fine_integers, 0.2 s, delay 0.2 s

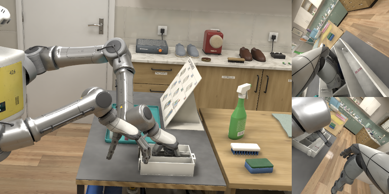R 711 -64 134, 2 1 -100, 93 37 2, 104, tips 9 -10 133, 25 112 135, 7 113 135, -11 113 131. L 769 168 20, -8 23 -97, -91 -42 -3, 36, tips 12 -13 134, 16 -84 135, 7 -48 72, -11 -45 63. Base. Camera 1211 -1120 760, -37 87 -33, 91 41 6
71102,-6381,13420,17550,25962,248,10370,875,-1002,13306,2488,11229,13491,651,11271,13533,-1136,11312,13133,76897,16785,1990,-25106,15925,2909,3639,1248,-1328,13384,1589,-8413,13521,676,-4762,7195,-1098,-4496,6349,0,0,0

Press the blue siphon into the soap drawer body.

71111,-6381,13413,17546,25957,227,10370,877,-993,13308,2491,11221,13493,655,11266,13535,-1140,11305,13136,77138,16411,3583,-25116,15918,2889,2139,1249,-2536,13283,1659,-7360,13411,676,-4865,6812,-1098,-4596,6050,-1,0,2
